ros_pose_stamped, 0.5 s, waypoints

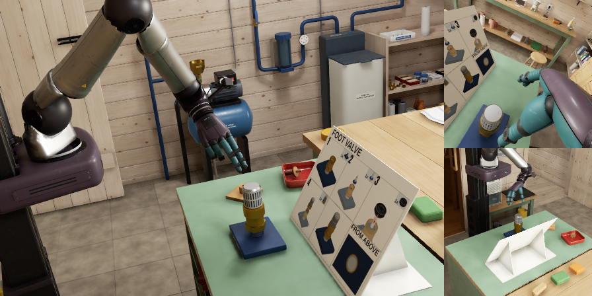R 454 -141 256, 29 -17 -94, -18 -98 12, 96, tips 15 -12 123, 24 106 124, 7 106 126, -10 40 66, -21 39 60. Camera -14 -1262 805, 33 86 -39, 91 -40 -12
pose: {position: {x: 0.4535, y: -0.1406, z: 0.2559}, orientation: {x: 0.982, y: -0.079, z: 0.156, w: 0.075}}
gripper: {position: 0.0960}
thumb: {thumb_x: 0.0151, thumb_y: -0.0122, thumb_z: 0.1230}
index: {index_x: 0.0239, index_y: 0.1056, index_z: 0.1243}
middle: {middle_x: 0.0067, middle_y: 0.1064, middle_z: 0.1256}
ring: {ring_x: -0.0102, ring_y: 0.0404, ring_z: 0.0660}
little: {little_x: -0.0212, little_y: 0.0389, little_z: 0.0597}

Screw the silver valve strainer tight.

pose: {position: {x: 0.4285, y: -0.1319, z: 0.2726}, orientation: {x: 0.922, y: 0.312, z: 0.230, w: 0.011}}
thumb: {thumb_x: 0.0149, thumb_y: -0.0126, thumb_z: 0.1230}
index: {index_x: 0.0239, index_y: 0.1056, index_z: 0.1244}
middle: {middle_x: 0.0067, middle_y: 0.1066, middle_z: 0.1256}
ring: {ring_x: -0.0103, ring_y: 0.0403, ring_z: 0.0659}
little: {little_x: -0.0208, little_y: 0.0390, little_z: 0.0598}
